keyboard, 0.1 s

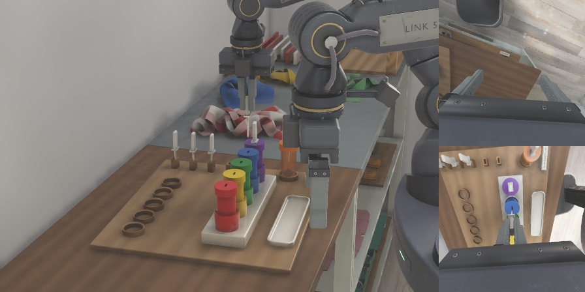R 50 512 1504, 1 100 3, 97 0 -26, 7. L 119 433 880, 0 100 0, -7 0 -100, 110. Base. Camera 758, -1 37 93, 100 2 0

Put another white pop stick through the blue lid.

R> f3 x3
